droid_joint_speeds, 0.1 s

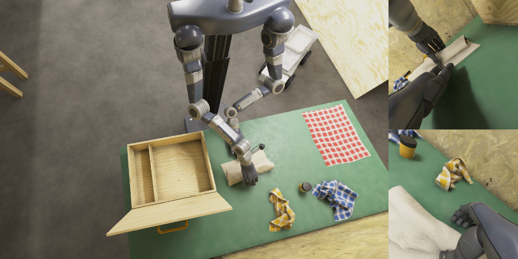R joints -6 40 -33 51 8 -49 29, 629 8 870, 1 11 -99, 99 14 2, 62, tips 15 8 125, 21 85 125, 4 85 125, -13 85 121, -28 88 109. L joints 18 23 -95 76 -35 -71 94, 447 -13 816, 31 5 -95, -95 -6 -31, 30, tips 55 -103 75, 27 -143 97, 4 -153 102, -18 -145 97, -40 -123 85. Torso joints 695. Base. Camera 774 -347 2060, -38 9 -92, 23 97 0

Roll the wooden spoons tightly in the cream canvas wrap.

[0.00, 0.00, 0.00, 0.00, 0.00, 0.00, 0.00, 0.35, 0.000, 0.000, 0.000, 0.000, 0.000, 0.000, 0.000, 0.000, 0.000, 0.000, 0.000, 0.000, 0.000, 0.000, 0.000, -0.02, 0.00, 0.01, -0.04, -0.01, 0.03, 0.03, 0.69, 0.000, 0.000, 0.000, 0.000, 0.000, 0.000, 0.000, 0.000, 0.000, 0.000, 0.000, 0.000, 0.000, 0.000, 0.000, 0.000, 0.000, 0.000, 0.00]
